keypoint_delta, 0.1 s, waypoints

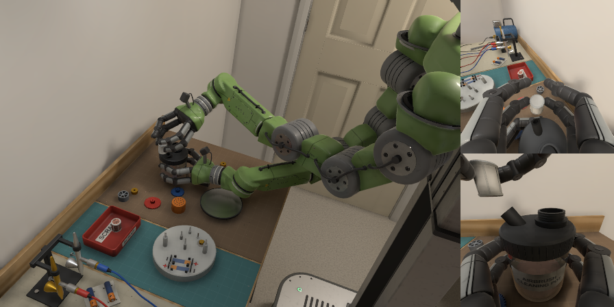R -95 777 946, -92 12 38, 38 0 93, 73, tips 18 -44 146, 18 45 147, -18 46 146, -18 -45 146. L -118 657 894, -65 44 -62, -69 0 72, 19, tips 18 18 147, 18 -17 146, -18 -19 147, -18 19 147. Base. Camera 828, 7 60 80, 99 -12 0

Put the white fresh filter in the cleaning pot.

R500500500507500514495500486t500530494i501454486m501454487r501545486 L530506554498501505504501498t500500500i500500500m500508498r500492498 B500500500
